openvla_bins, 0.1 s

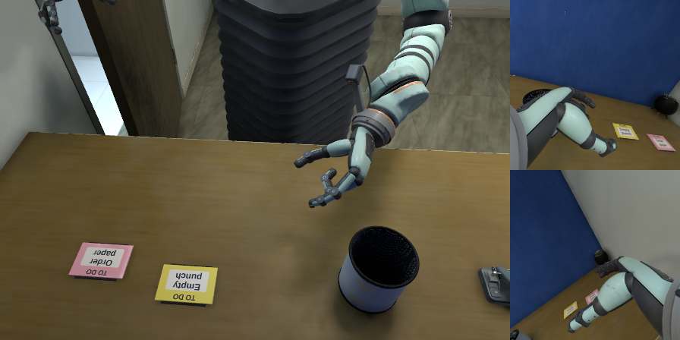R -281 -259 582, 66 71 -25, -74 56 -38, 81, tips 13 -10 103, 18 89 104, 3 90 105. L 78 17 522, -88 41 22, -17 -73 66, 43, tips 13 -1 104, 13 -77 104, 5 -37 62. Camera 545, -1 -66 -75

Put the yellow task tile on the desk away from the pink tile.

128 128 128 128 128 128 255 128 128 128 128 128 128 128 128 128 114 139 128 129 137 128 147 128 128 128 128 128 128 128 128 128
